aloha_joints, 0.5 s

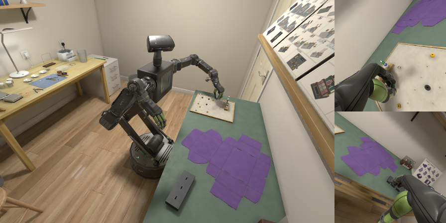R joints -26 68 82 128 94 -110 18, 254 -440 251, 0 0 -100, 100 0 0, 96, tips 15 -12 123, 21 106 124, 4 106 125, -13 107 122, -28 104 102. L joints 90 76 -95 114 75 -51 23, 471 307 75, 0 0 -100, -94 35 0, 8, tips 15 -33 124, 24 -56 126, 7 -56 125, -10 -42 57, -21 -42 52. Torso joints 356. Base. Camera 588 -1036 835, -32 73 -60, 89 45 6
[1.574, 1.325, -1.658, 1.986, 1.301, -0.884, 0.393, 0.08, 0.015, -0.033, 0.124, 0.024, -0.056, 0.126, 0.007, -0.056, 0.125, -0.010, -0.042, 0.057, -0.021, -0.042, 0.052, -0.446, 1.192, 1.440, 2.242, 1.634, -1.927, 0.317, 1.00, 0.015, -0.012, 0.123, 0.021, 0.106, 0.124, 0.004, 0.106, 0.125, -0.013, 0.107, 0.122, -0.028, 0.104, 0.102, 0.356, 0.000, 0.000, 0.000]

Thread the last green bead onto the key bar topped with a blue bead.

[1.618, 1.097, -1.568, 1.586, 1.495, -0.974, 0.156, 0.00, 0.015, -0.041, 0.122, 0.023, -0.052, 0.124, 0.006, -0.052, 0.124, -0.010, -0.042, 0.057, -0.020, -0.041, 0.053, -0.446, 1.192, 1.440, 2.242, 1.634, -1.927, 0.317, 1.00, 0.015, -0.012, 0.123, 0.021, 0.106, 0.124, 0.004, 0.106, 0.125, -0.013, 0.107, 0.122, -0.028, 0.104, 0.102, 0.356, 0.000, 0.000, 0.000]
